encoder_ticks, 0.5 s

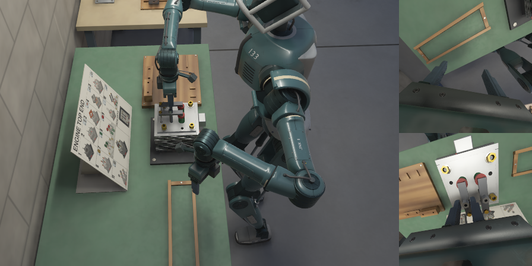R joints 99 10 -98 96 98 -83 -95, 404 28 198, 0 0 -100, 0 100 0, 23. L joints 120 97 -113 128 -88 98 -9, 300 395 212, 0 -1 -100, -66 -75 1, 82. Torso joints 440. Base. Camera 367 1119 1382, -4 -62 -79, -100 6 1
3178,2167,931,3141,3168,1106,963,23,3418,3150,763,3507,1049,3158,1948,82,440,0,0,2048

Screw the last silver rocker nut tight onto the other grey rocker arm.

3165,2173,950,3146,3154,1091,476,16,3421,3149,765,3507,1052,3162,1948,82,437,0,0,2048
